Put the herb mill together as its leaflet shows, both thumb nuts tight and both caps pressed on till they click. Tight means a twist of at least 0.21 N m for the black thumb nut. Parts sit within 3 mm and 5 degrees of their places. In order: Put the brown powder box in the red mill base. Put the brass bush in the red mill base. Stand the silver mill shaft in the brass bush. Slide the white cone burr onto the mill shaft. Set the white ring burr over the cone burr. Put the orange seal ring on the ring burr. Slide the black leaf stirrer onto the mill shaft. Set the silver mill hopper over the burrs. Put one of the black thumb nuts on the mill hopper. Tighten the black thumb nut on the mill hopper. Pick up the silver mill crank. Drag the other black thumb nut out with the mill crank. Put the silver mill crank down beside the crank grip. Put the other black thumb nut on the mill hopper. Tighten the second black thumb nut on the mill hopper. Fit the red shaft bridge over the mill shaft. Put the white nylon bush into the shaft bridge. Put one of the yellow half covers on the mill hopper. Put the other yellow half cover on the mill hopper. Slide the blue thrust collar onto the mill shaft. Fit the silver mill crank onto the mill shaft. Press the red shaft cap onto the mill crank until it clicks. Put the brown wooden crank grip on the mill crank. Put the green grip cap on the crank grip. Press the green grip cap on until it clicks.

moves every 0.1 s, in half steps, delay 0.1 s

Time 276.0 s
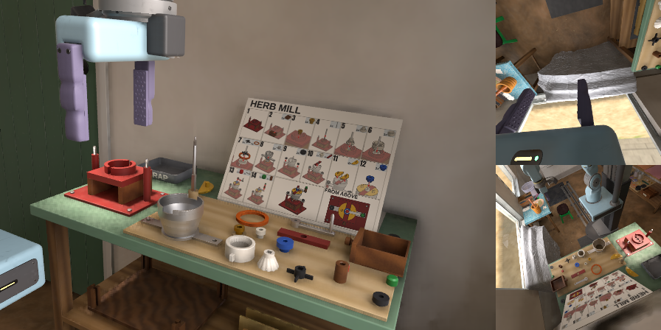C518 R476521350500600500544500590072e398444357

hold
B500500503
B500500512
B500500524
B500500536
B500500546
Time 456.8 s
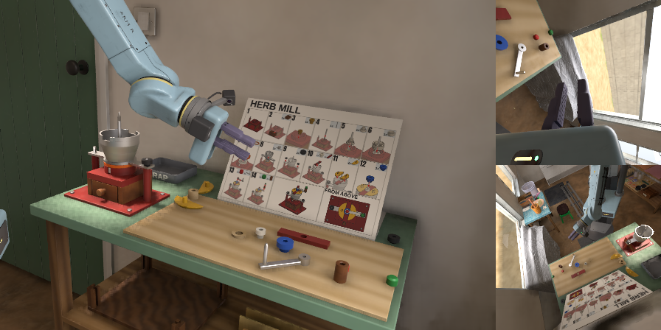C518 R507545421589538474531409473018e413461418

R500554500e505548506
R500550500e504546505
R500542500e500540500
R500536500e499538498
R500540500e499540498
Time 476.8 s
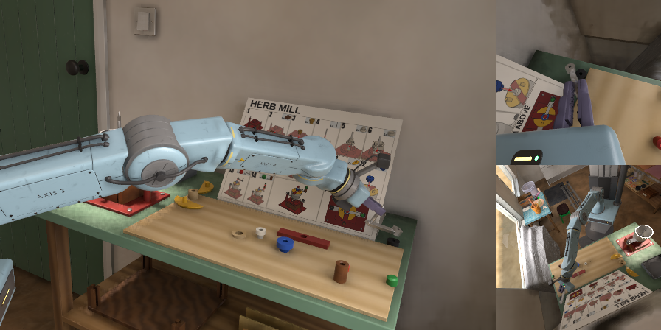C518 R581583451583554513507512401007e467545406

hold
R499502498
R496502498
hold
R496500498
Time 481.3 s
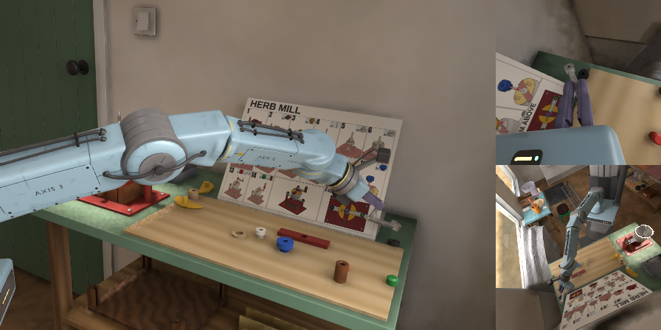C518 R580580451583555513507512401007e466543405

hold
R500502497498502501500
R504504495500502503500
R505506494501502504500
R507508493501502504500
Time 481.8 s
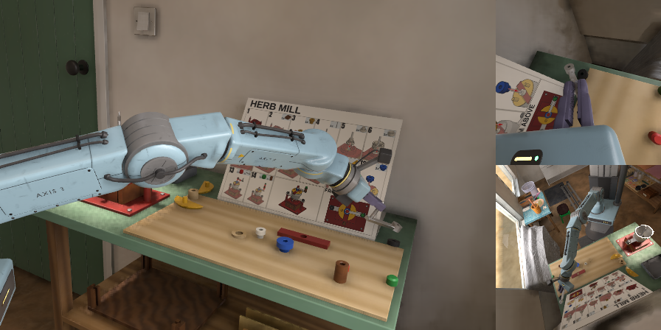C518 R580581450582556512506512401007e466544406

R505508494500502503500
R504508495500502503500
R502508499
R500508500
R500504500
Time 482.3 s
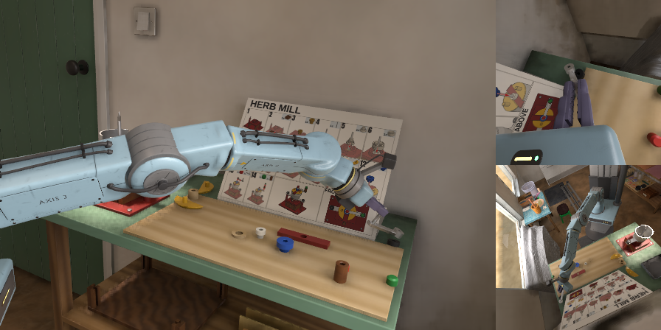C518 R581583449580558511504512401007e467548406

R500504500
R498502501
R496500501
R494498499
R494498499
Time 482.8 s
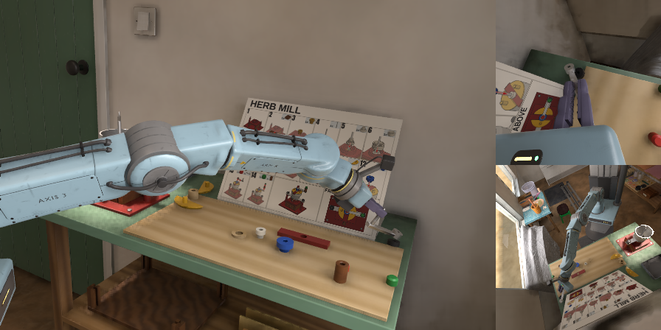C518 R581584449581558511504512401007e467547406

R496500501
R496498501
R498500501
R501500502
R502506503
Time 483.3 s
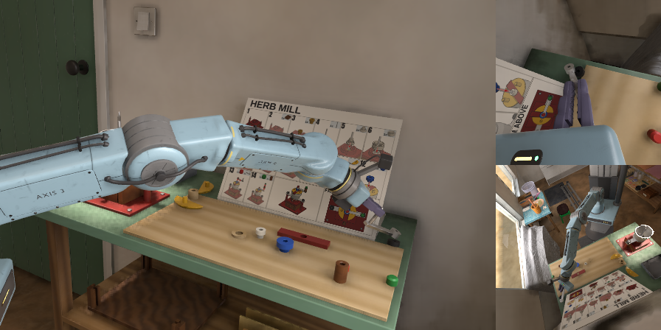C518 R580583449580558511504512401007e467545405

R502504503
R502504503
R502504503
R502504503
R502504503
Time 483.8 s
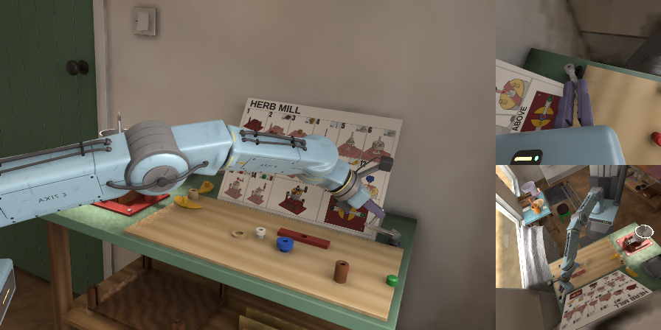C518 R581585450581558511504512401007e467547407

R502502503
R502502503
R502502503
R502504503
R500502500
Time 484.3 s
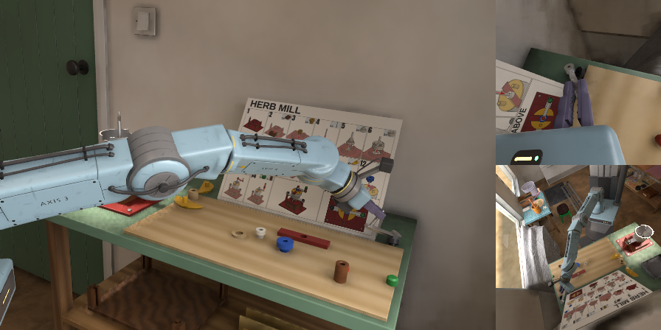C518 R581585451580558511504512401007e467550408

R498500497
R496496495
R496498495
R496500498
R495498496
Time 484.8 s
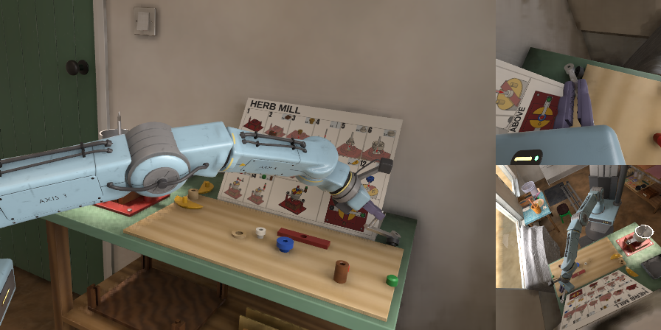C518 R580586450581558511504512401007e467548407

R495498496
R496498495
R498498497
R496498495
R498498497
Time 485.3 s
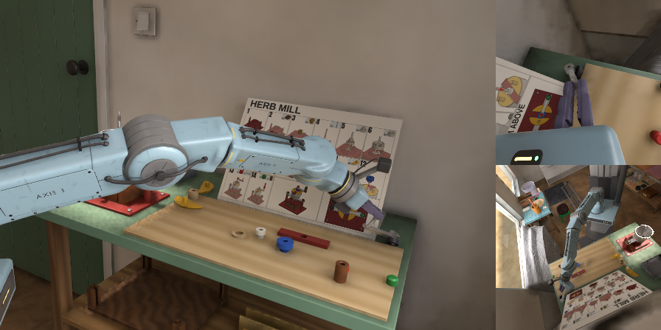C518 R579585449581558511505512401007e467545405

R502498499
R503498500
R501496502
R500494500
R503494500
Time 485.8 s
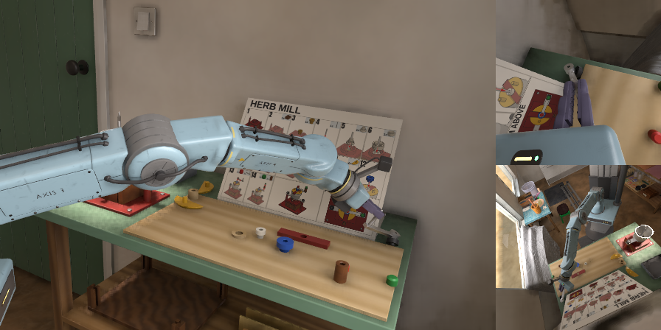C518 R580584449580558511504512401007e467545405

R503494500
R500494503
R500490503
R501488502
R501492502
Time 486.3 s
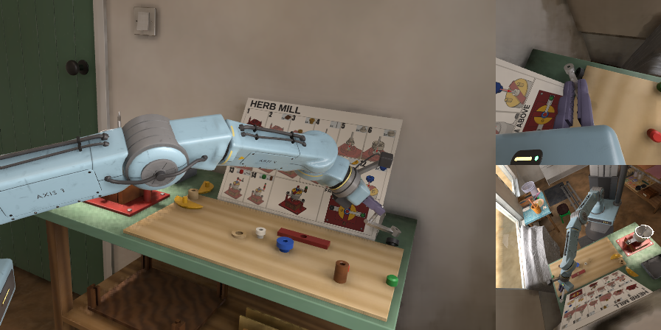C518 R580582449581558511504512401007e467545406

hold
hold
hold
R500502503500506497500
R499506508502510496500
R498506511503510493500
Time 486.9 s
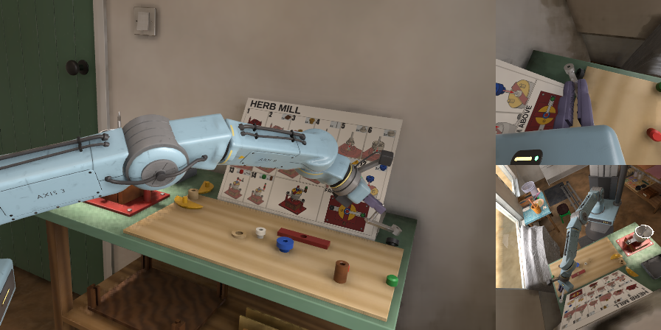C518 R580582450581558509502512401007e466545407

R500506507503512493500
R497508507503512493500
R496514508503512493500
R498510504501512494500
R499510506502510496500
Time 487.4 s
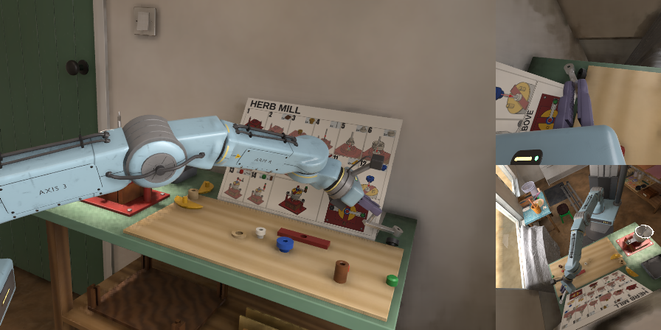C518 R579584452585553502493515401007e465546412

hold
R498502501
hold
hold
hold
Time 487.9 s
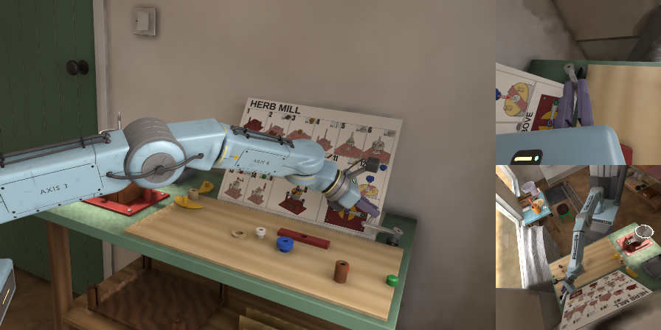C518 R579586453586551499489516402007e464548414

hold
R500502500
R498506501
R498506501
R500504500
R499504498
R499504498
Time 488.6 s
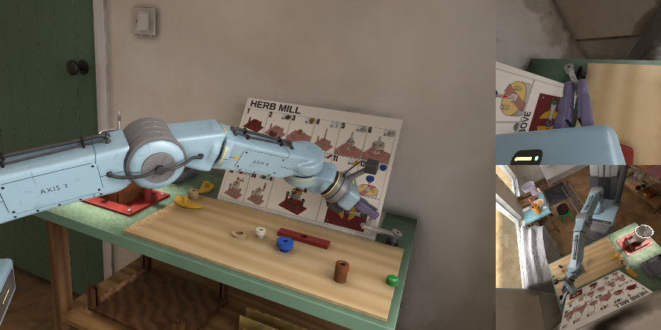C518 R579587453586551499489516402007e464548414

R499502498e505500494
R499504496
R498504494
R498502497
R498502497
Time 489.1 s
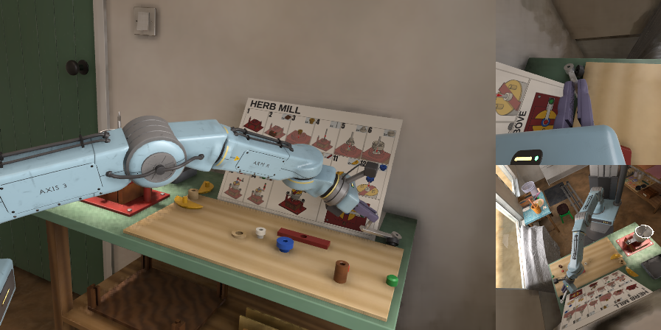C518 R578588452586551499489516402007e465547413

R496502495
hold
R499496496
R498496497
R498494497
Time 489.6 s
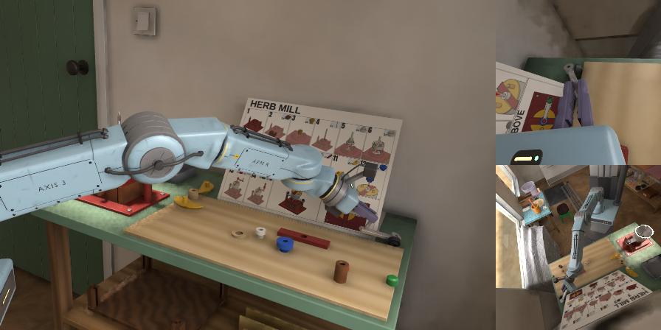C518 R578588451586551499489516402007e464545412

R499496498
R498496497
R498496497
R498494497
hold
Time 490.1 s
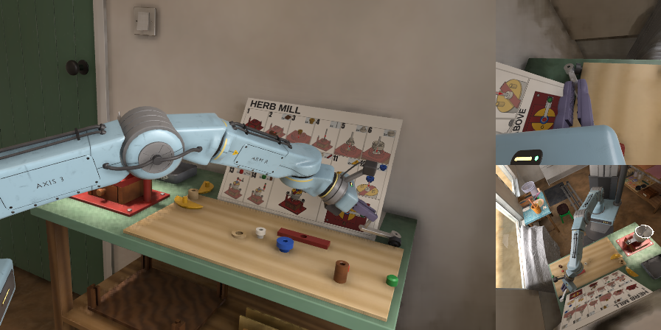C518 R577587450586551499489516402007e464543412

R496496498
R494498499
R494496499
R496498498498500501500
R496496498
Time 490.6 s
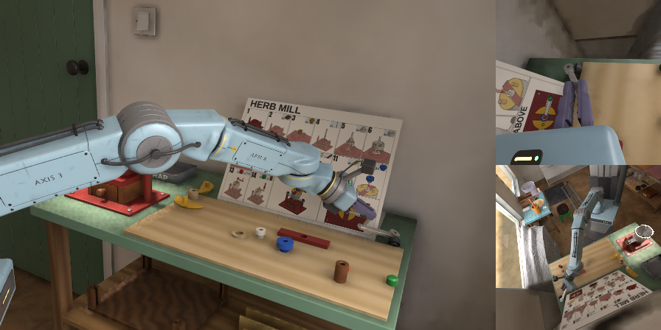C518 R576586450586551499489516402007e463540411

R496496498
R494496499
R494498499
R496498498
R498498497
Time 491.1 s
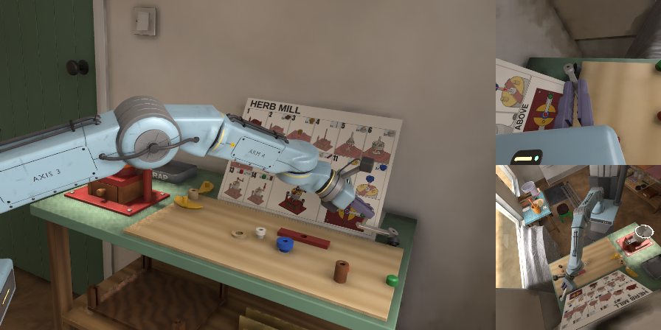C518 R575585450586552499489516402007e463538411

R496500495
R496502495
R498500494
hold
R498502497
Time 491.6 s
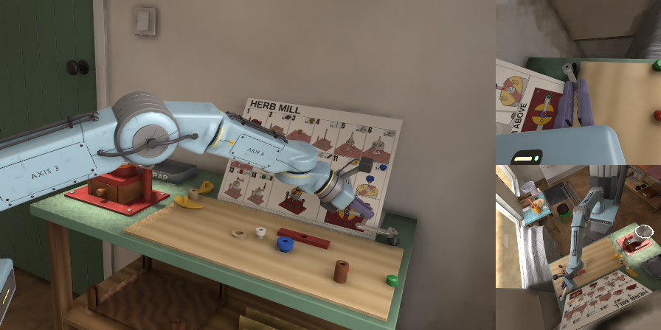C518 R574585449586551499489516402007e462536410

R496502495
R496502495
R496502495
R496502495
R496500495
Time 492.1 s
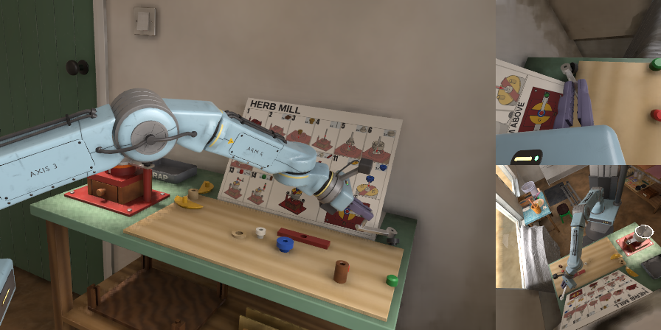C518 R574585448586551499489516402007e462535410

R498500494
hold
R498500497
R496500495
R496498495
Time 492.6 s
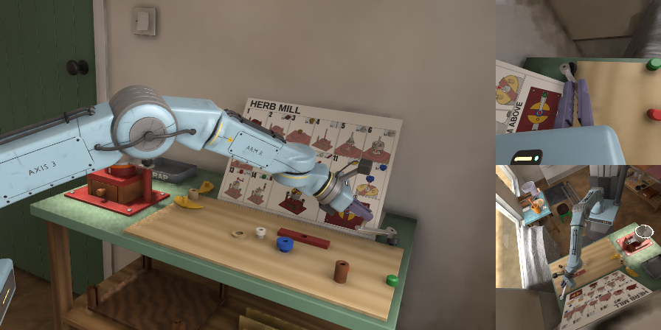C518 R573585446586551499489516402007e461534409

R498498497
R498500497
hold
hold
hold
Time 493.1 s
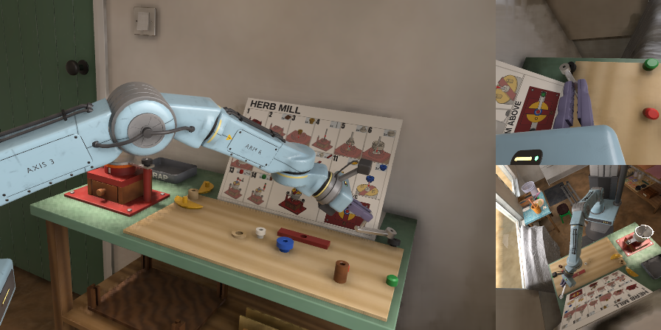C518 R573585445586552499489516402007e461532409

hold
R499500498
R498498497
R498498501
R501498504
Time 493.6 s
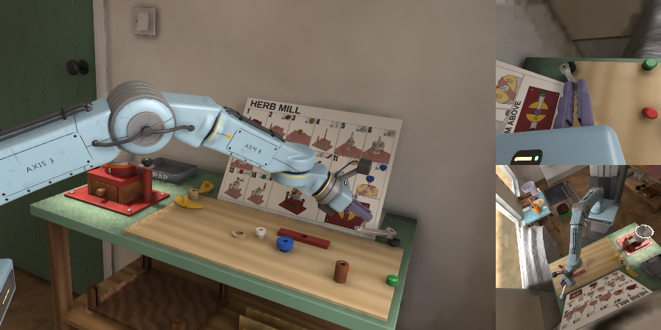C518 R572585445586552498489516402007e461532409

R501498504
hold
hold
hold
R501498502
